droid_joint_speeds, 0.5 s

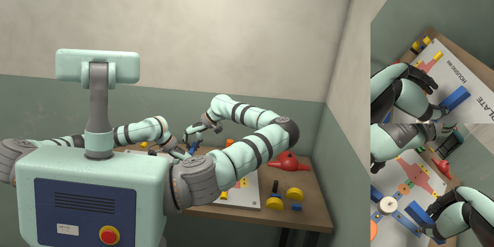R joints 93 73 -80 97 145 -66 -34, 517 -179 101, 1 0 -100, 7 100 0, 10, tips 13 27 104, 18 49 105, 3 49 106. L joints 77 14 -54 99 89 -84 28, 391 -166 61, 0 -4 -100, -7 100 -4, 31, tips 13 -17 105, 18 -61 105, 3 -61 105. Torso joints 192. Base. Camera -580 -275 760, 89 10 -45, 13 -99 4

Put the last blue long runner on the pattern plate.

[-0.16, -0.16, 0.02, -0.08, -0.06, 0.03, -0.20, 1.00, 0.000, 0.000, 0.000, 0.000, 0.000, 0.000, 0.000, 0.000, 0.000, 0.00, 0.00, 0.00, 0.00, 0.00, 0.00, 0.00, 0.61, 0.000, 0.000, 0.000, 0.000, 0.000, 0.000, 0.000, 0.000, 0.000, 0.000, 0.000, 0.000, 0.000]
